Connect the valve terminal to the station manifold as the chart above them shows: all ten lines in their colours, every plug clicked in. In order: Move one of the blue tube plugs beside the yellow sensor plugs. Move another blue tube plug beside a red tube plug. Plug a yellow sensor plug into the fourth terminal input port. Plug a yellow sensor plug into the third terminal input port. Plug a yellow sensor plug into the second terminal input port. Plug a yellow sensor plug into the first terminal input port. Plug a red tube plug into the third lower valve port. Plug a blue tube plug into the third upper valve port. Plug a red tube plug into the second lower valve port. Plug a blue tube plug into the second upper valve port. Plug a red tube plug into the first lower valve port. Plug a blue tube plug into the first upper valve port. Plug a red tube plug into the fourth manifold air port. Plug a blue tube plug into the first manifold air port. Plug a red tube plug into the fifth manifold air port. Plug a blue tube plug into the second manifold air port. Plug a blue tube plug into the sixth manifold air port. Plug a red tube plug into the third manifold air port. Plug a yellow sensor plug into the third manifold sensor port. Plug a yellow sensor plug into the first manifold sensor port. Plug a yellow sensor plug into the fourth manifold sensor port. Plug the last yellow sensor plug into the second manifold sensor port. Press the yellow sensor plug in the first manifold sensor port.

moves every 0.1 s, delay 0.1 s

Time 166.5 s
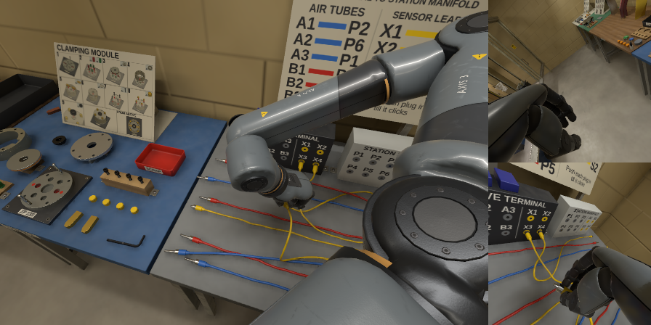C548 R528619326497600507598501520007t517536623i525559624m506560624r486543556e581534326 L362526196500600500599500485022t516472624i525434624m506434624r487460566e418542142 E465548

R531504519499519499500
R529506521500518499500
R526507523500518500500t503523490i499488495m500488494
R524506525500518500500t502521492i499489496m500489495
R522506526500517500500t503524490i499487495m500487494
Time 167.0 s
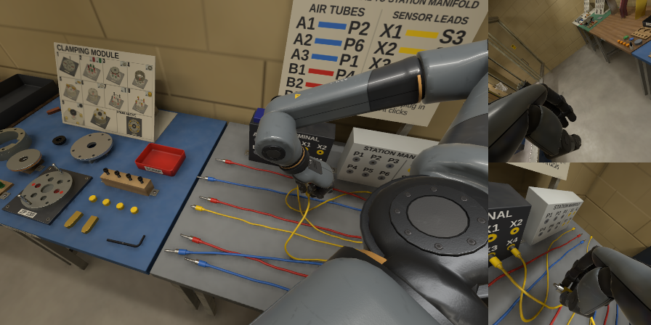C548 R543623338500600506599501485006t517536623i525559624m506559624r486543556e589532318 L362525196499600500599500485022t516472624i525434624m506434624r487460566e418542142 E465548

R519506524500516500500t503527488i499485494m500486493
R514505518501512499500t504529487
R508503512501508500500
R503501506
R501500502t502522491i499488495m500488494
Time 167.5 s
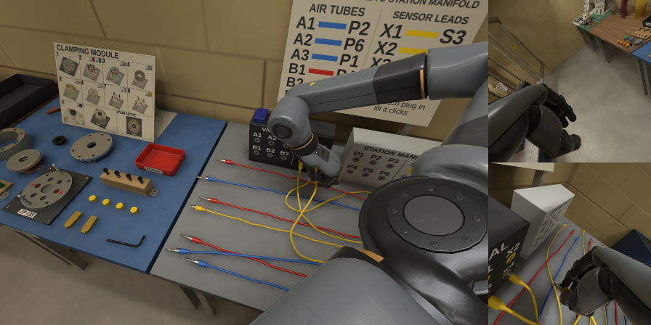C548 R549625346501600506594501466006t518537623i525559624m506559624r486543556e589532318 L362525196499600500599500485022t516472624i525434624m506434624r487460566e418542142 E465548

Rt502519492i499489496m500490495
hold
hold
R501500504
R502499509
R505499516500499500500
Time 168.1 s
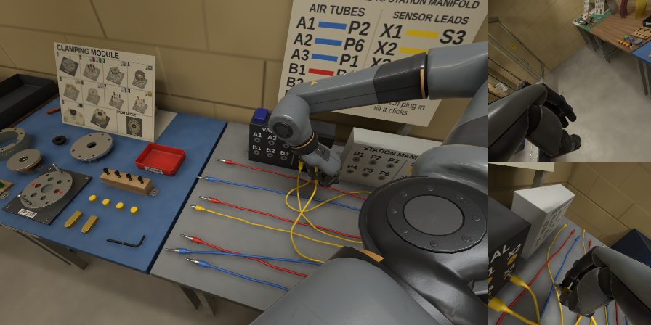C548 R549625348501600506594501466006t517536623i525559624m506559624r486543556e589532318 L362526196499600500599500485022t516472624i525434624m506434624r487460566e418542142 E465548

R506499522500498500500
R507498526500498500500
R508498527500498500500
R507498524500498500500
R506499520
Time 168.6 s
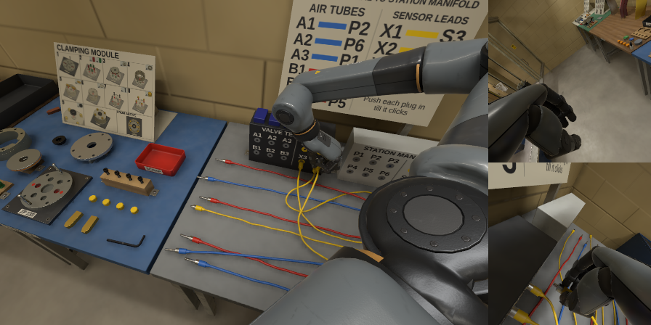C548 R553624360501600506595501469006t517536623i525559624m506559624r486543556e588533320 L362525196499600500599500485022t516472624i525434624m506434624r487460566e418542142 E465548

R504499514
R503499509
R502499505500499500500
R501500503
hold
